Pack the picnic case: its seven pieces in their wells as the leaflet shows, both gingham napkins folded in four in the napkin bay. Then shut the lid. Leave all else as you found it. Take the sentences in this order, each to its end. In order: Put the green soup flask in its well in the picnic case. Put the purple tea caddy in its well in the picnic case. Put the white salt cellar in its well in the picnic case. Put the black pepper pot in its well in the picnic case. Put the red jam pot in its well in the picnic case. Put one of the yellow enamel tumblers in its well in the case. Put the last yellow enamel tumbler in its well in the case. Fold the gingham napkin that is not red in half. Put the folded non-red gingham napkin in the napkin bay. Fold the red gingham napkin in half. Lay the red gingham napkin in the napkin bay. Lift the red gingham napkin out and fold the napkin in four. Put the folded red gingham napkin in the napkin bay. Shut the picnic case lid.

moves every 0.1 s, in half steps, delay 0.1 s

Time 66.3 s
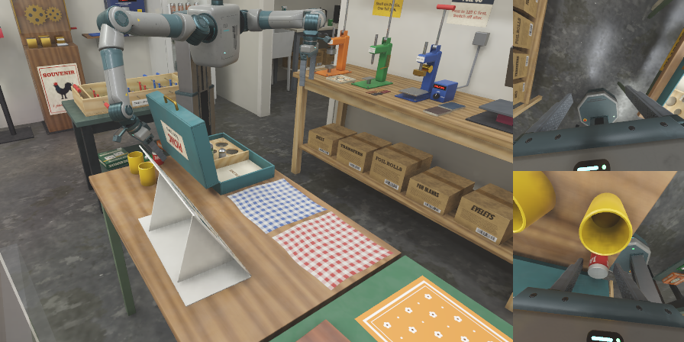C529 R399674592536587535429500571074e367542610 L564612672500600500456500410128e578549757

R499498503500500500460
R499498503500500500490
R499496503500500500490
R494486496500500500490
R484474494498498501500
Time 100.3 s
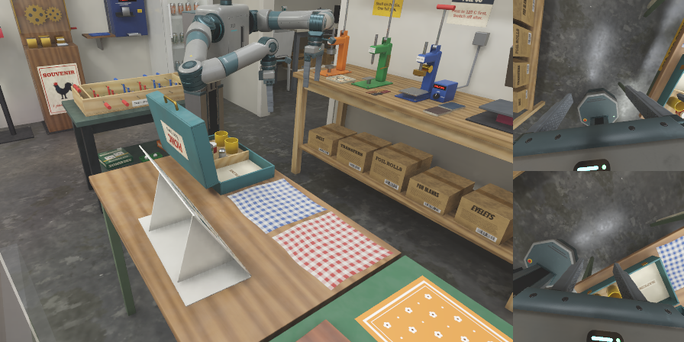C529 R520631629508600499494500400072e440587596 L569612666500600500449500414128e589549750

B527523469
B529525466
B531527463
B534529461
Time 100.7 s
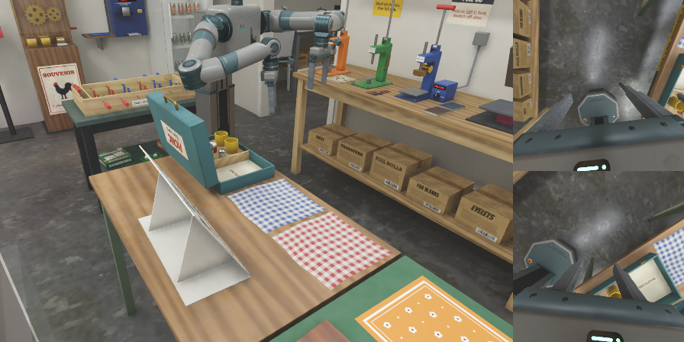C529 R523631625508600498483500401072e439587602 L576612656500600500440500420128e606549736

B537530458
B539532456
B541534454
B542536451
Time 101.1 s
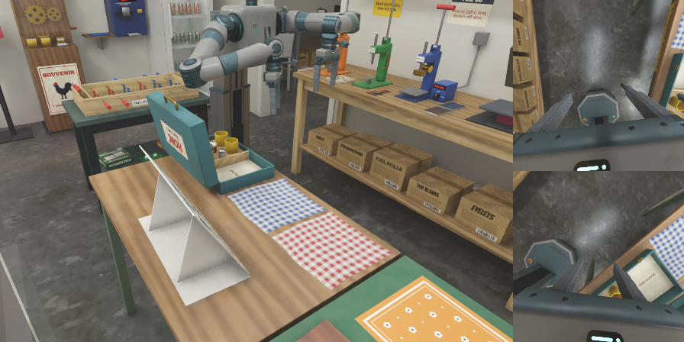C529 R525631621508600497472500404072e440587606 L582612645500600500431500427128e618549724

B544537449
B547539447
B549540445
B550541442
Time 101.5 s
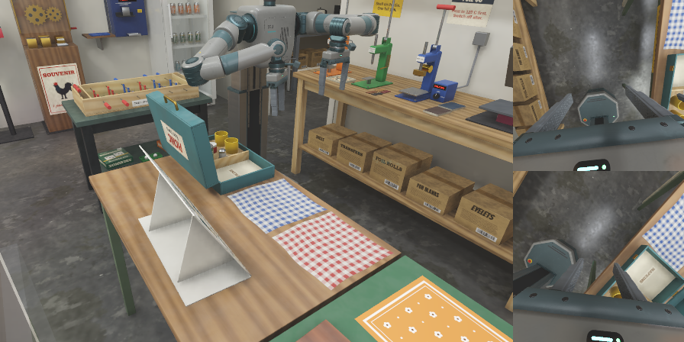C529 R528631614507600496455500411072e442587615 L588612628500600500419500441128e640549696

B551542441
B553544440
B554544439
B555545437
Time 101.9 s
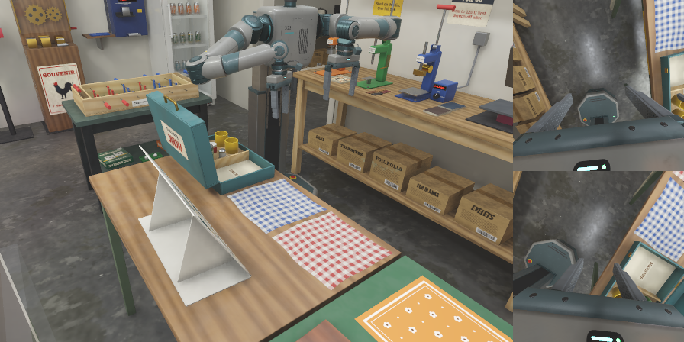C529 R529631607507600495442500419072e444587621 L591612612500600500411500454128e651549674

B557546436
B558547435
B558547434
B558547433
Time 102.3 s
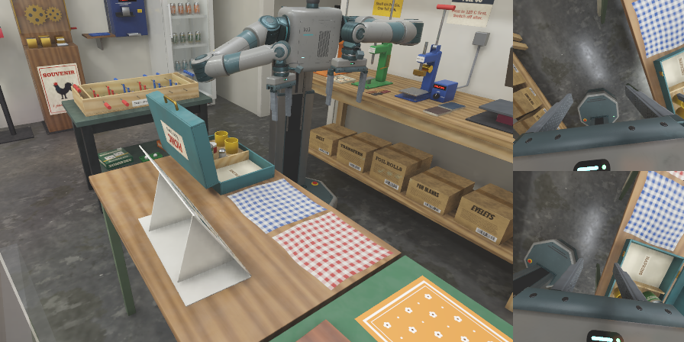C529 R530631597505600494425500433072e450587631 L591612588500600500403500475128e663549633

B559548433
B560548433
B560548432
B560548432
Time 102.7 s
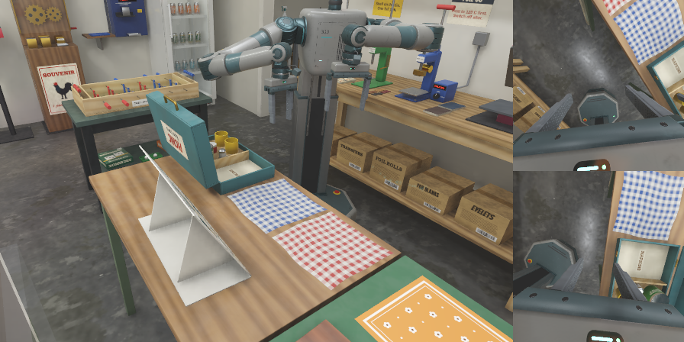C529 R528631590504600493415500448072e455587636 L587612570500600500400500492128e666549605

B559548433
B559548433
B559548433
B559548434
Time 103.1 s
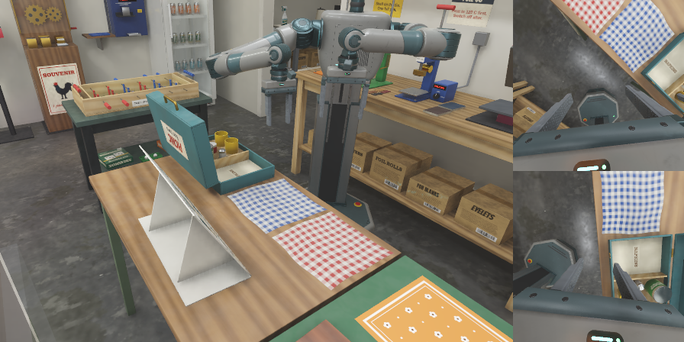C529 R524631581502600492405500468072e465587643 L577612548500600500401500515128e661549560

B558547435
B557546435
B556545436
B555545437
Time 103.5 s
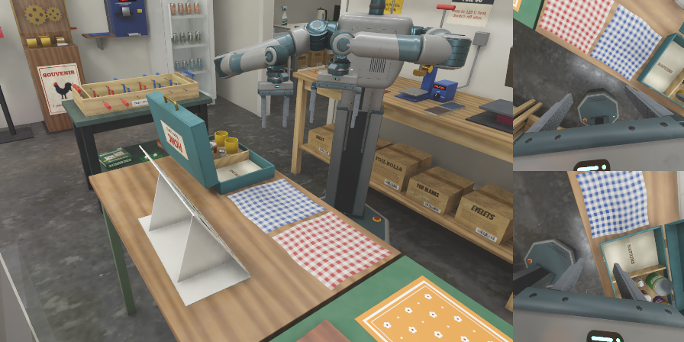C529 R520631574501600492401500485072e471587646 L566612533500600500405500532128e653549534

B554544439
B552543441
B551542442
B549541443
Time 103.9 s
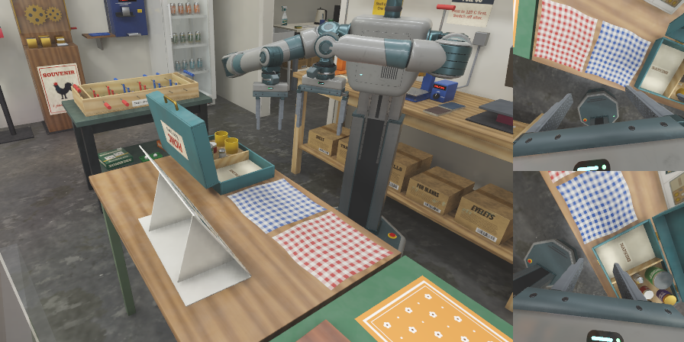C529 R514631568499600492400500506072e482587648 L551612518500600500414500551128e633549498

B548539445
R503498501 B546538448
B544537450
B542535452
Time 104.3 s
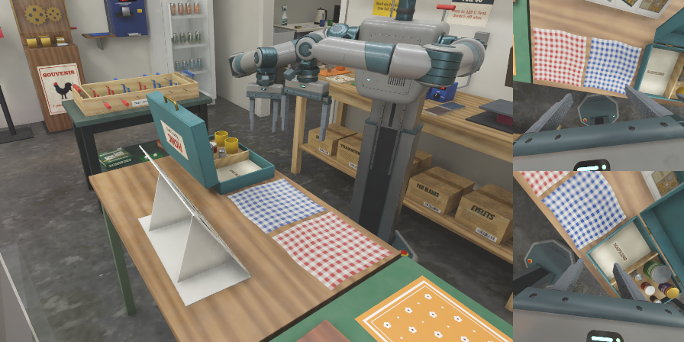C529 R508631564498600492402500522072e489587648 L537612509500600500423500564128e615549476

B540533454
B537532457
B535530459
B533528461
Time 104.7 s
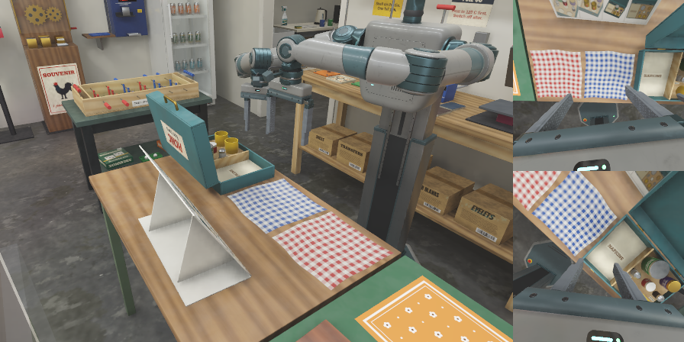C529 R504631561497600492406500533072e494587648 L526612504500600500431500572128e602549463

B531526464
B528524468
B526522471
B523520473
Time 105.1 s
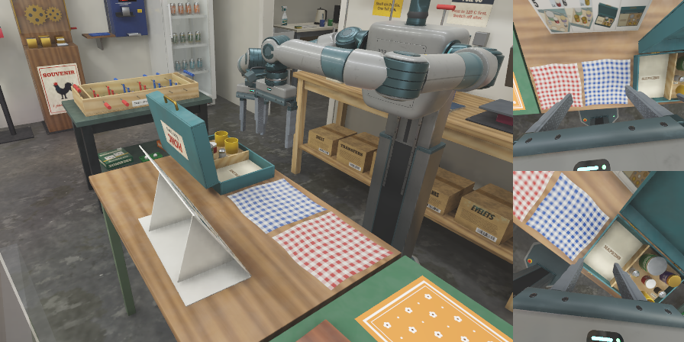C529 R499631560496600493410500544072e500587646 L514612500500600500440500580128e583549450

B520518476
B518516479
B515514482
B512511485
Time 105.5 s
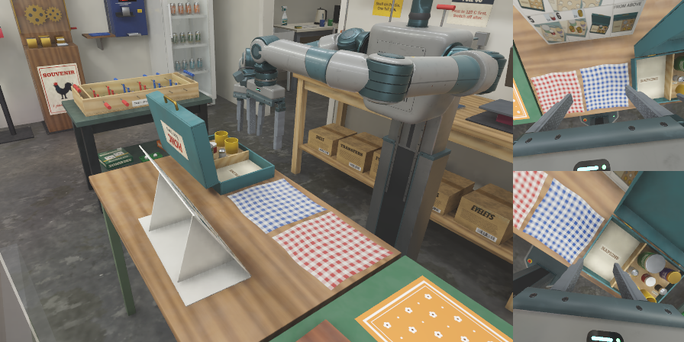C529 R496631559496600493413500549072e503587645 L507612498500600500445500584128e572549444

B509508489
B507506492
B504504495
hold
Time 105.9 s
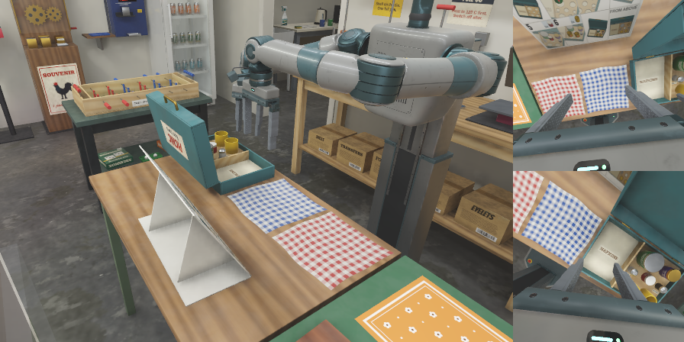C529 R495631559496600493414500552072e504587645 L505612498500600500447500585128e569549442

hold
hold
hold
hold
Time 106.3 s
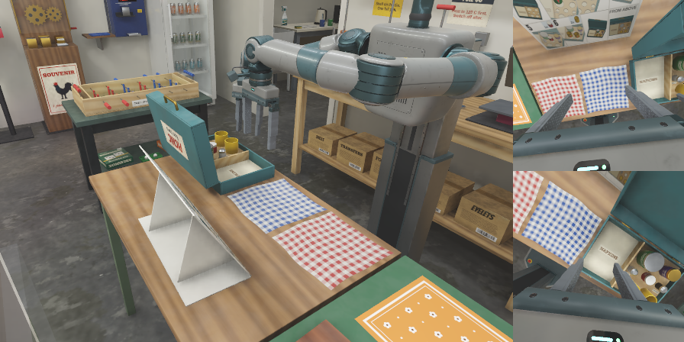C529 R495631559495600493414500552072e504587645 L505612498500600500447500585128e568549441

R499504494498510501462 L504500498500490500460
R498506492495520504500 L504502498500478500460
R499500498495532504500 L504496500498466501460
R501490511495538504500 L503490501498460501460
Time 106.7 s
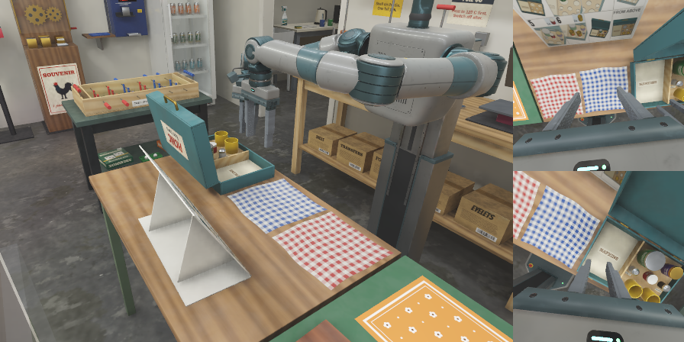C529 R495632558494599492418500558034e504588645 L505613498500600500441500581074e568549441

R503486516499542503500 L502486504499456503467
R503490516502544499500e497486504 L502488504499454503500
R503496507505544496500e490482494 L503496501498454501500
R503502501505546496500e489484485 L504508494500454500500
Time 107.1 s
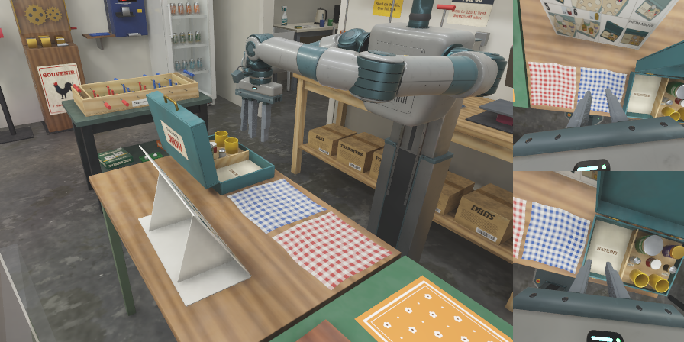C529 R495631561491599493436499577034e505587646 L505611499499600499421500562034e568547442

R505510493505544493500e486486480 L507530488500454500500
R506516486504544494500e486492476 L509550482500454500500
R506526475504544494500 L512572474500456500500
R506538462504544494500 L514588469502456499500
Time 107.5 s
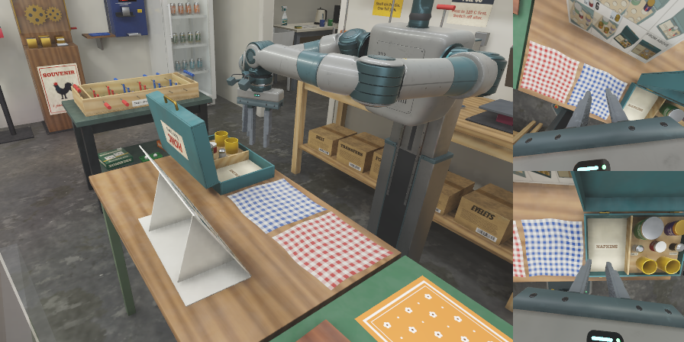C529 R495633559494600498460499591034e503584644 L505617497500600499407501537034e569549441

R505552446503544492500 L516602464502456499500
R505564436501544493500 L515610462502454499500
R500572427502544495500 L515614462500454500500
R498574421500544496500 L516614464501454502500
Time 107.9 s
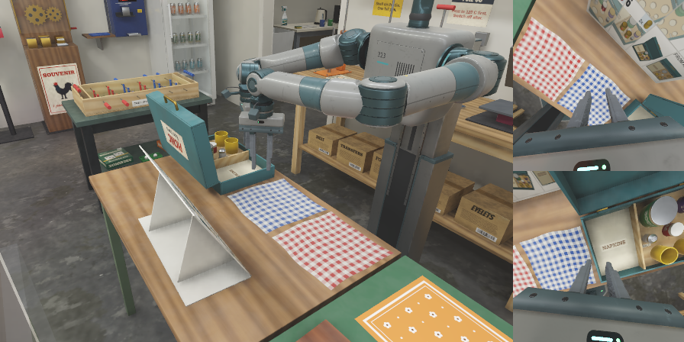C529 R495643550499600501486499599034e500590634 L507635490501600500400501510034e571560436

R495572420501544497500 L517610465501456502500
R491566427499546498500 L514606464501456502500
R487558435500546500500 L513600467500456500500
R482548444498544501500 L512594470500454500500
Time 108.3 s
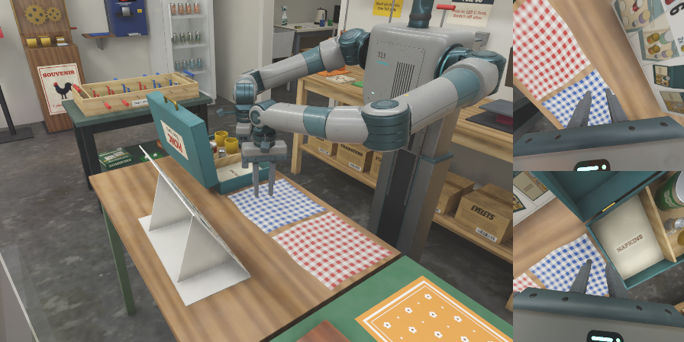C529 R494656536502600502514498599034e500599620 L509655484501600500402501482034e575572433

R478538453499544503500 L511584472500454500500
R477530462499544503500 L510570475498454501500
R475526467501546502500 L509544482498456501500
R474522473501546502500 L507518488500456500500
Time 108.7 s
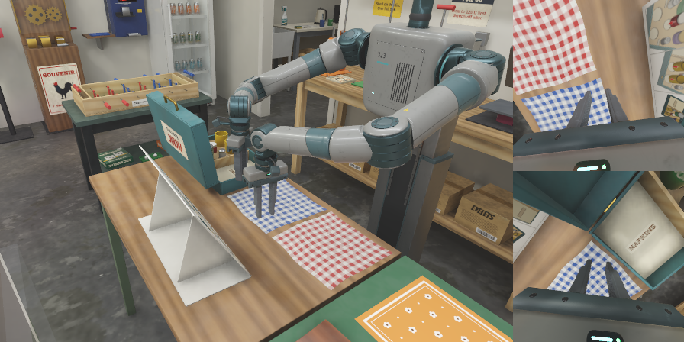C529 R489664528502600501544498590034e501606610 L511671479502600500412502452034e578583432

R474522477501544502500 L504500498501464502500
R474524483499542503500 L501494502500472500500
R481526487499536503500 L501496506500484500500
R487526491499528503500 L502496504500492500500
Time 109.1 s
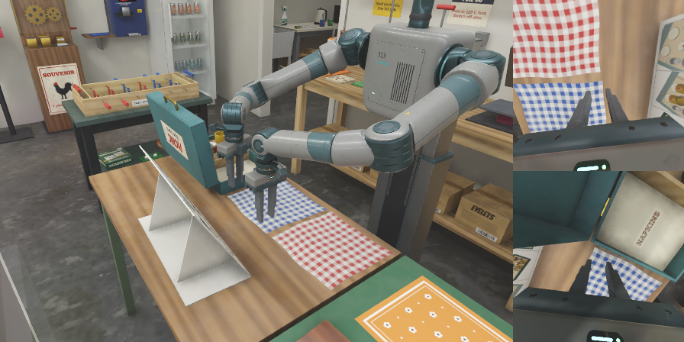C529 R484668524502600501566498575034e502609606 L511671479502600501423502436034e579584432

R493518495501518502500
hold
hold
hold
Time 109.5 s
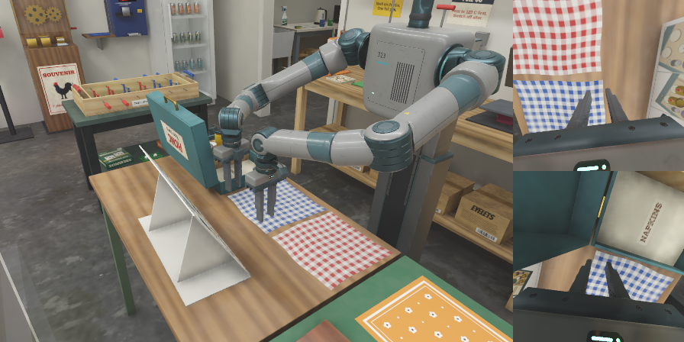C529 R483671523501600501572498570034e503610605 L511671479502600501424502435034e579584432

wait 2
L504498498
hold
L504496500
L504496500
hold
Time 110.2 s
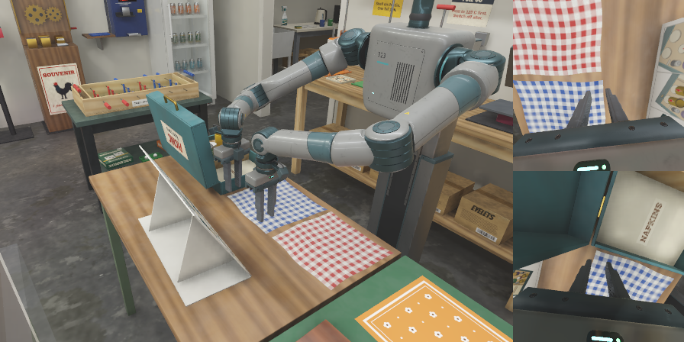C529 R483671523501600501571498570034e503610605 L511671479501600501424502435034e579584431

hold
R500518500 L502520499
R499540498500498500500 L500540500500498500500
R499552498 L500554500
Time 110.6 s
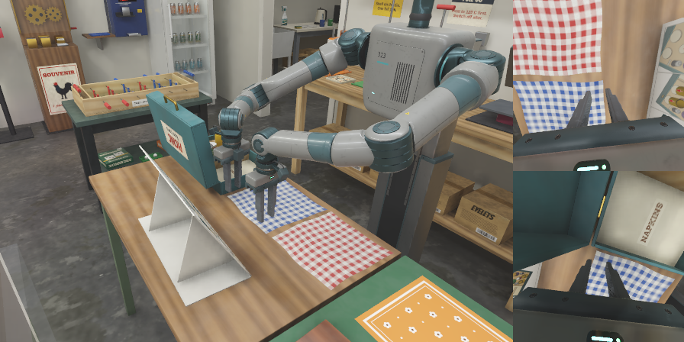C529 R483673523501600501571498570034e503610605 L511673479502600501424502435034e579584431

R497548499 L500548500
R498538501498498501500 L502538499501498502500
R500530500 L503530501
L502518499
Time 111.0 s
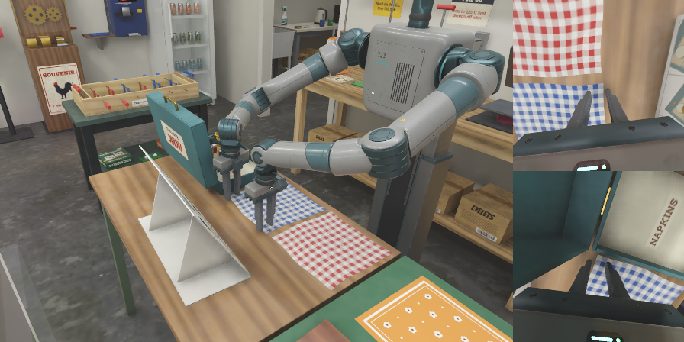C529 R482682523502600501570498571034e505614604 L511682479501600501425502434034e579590434

R503508501500500500500
R503506501 L502506499500500500500
hold
hold
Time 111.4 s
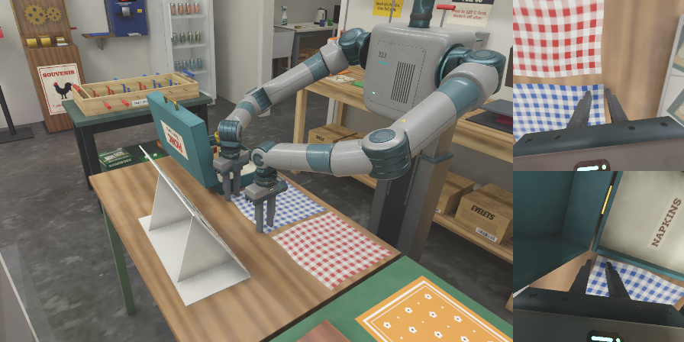C529 R482682523501600501570498571034e505614604 L511682479501600501425502434034e579590434

R504506503500500500466 L504506500500500500465
R505506502 L505506502
R506506504 L507506501
R506506504 L507506501
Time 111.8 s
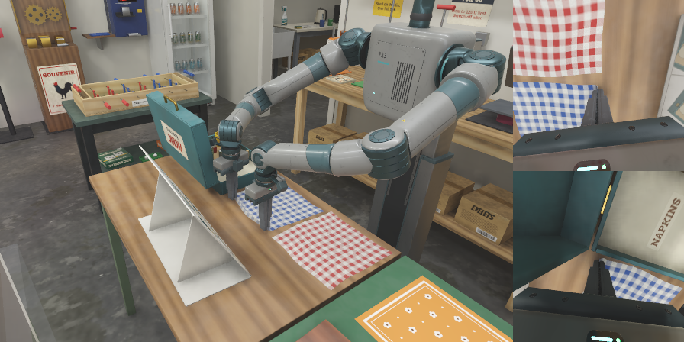C529 R482682523501600501570498571002e505614604 L511682479502600501425502434002e579591434

R509506505 L510506502
R510506506
R510502506 L510502502
R510494506 L510496502
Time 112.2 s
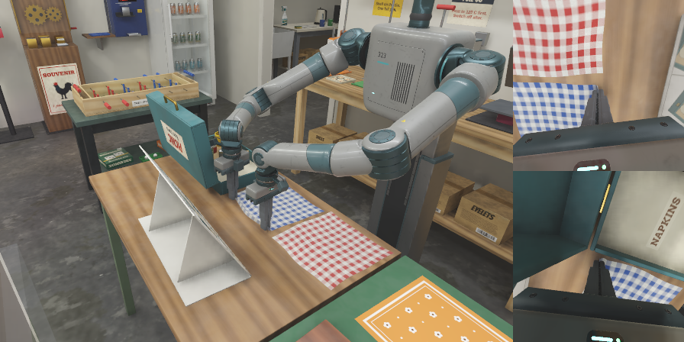C529 R483682524501600501570499571002e505614605 L512682480501600501425502434002e579590434

R519480513498500501500 L520480510499500503500
R532462520497500504500 L533462518496500506500
R550444531496500506500 L551442529494500510500
R560434538496500506500 L561434535492500511500
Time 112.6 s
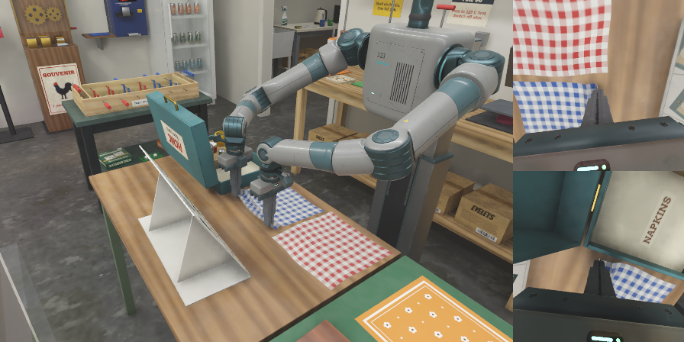C529 R486678526500600499570501571002e505614608 L515678482499600500425499434002e580589432

R558442537496500506500 L558444534494500510500
R544458528 L546458527
R528478517499500503500e497490517 L527478516499500503500
hold
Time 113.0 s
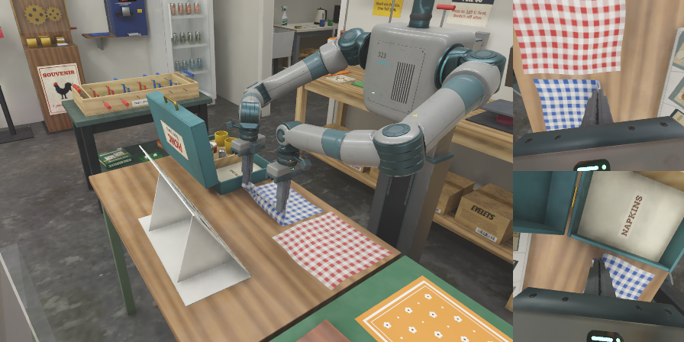C529 R495669532496600497570505571002e506612617 L524669487493600496425492434002e583584427

R505496502
hold
hold
R521488512499500503500 L523488511497498504500
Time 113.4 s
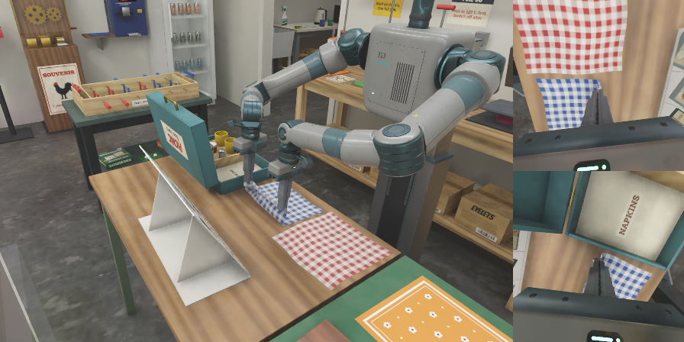C529 R496669532496600497570505571002e505611619 L525669488493600496425492434002e583584426

R543480524498500505500 L544480523495498507500
R570480540495500509500 L569480538491500513500e501492497
R586490550494500510500 L585490548489500514500
R592510553494500510500 L591510552490500516500
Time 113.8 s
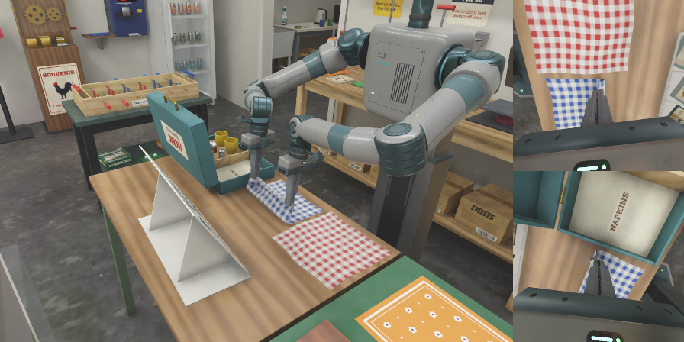C529 R506666538491599494570511571002e508612626 L535666493486599492426484435002e583583426

R589532552494500510500 L589532552489500514500
R583550549495500509500 L583550549491500513500
R577558545495500509500 L577558545491500513500
R562554537495500507500 L564554536492500511500
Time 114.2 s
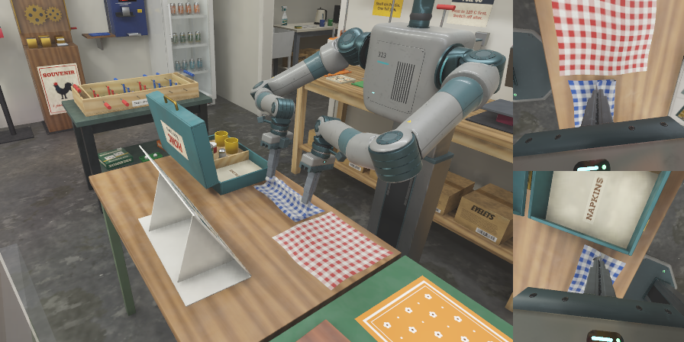C529 R521673547485598490569518570002e515617636 L549673502478596486428474436002e583593431

R549542528496500506500 L549542528495500509500
R527524516 L527524516
L513510505499500503500
L504502500
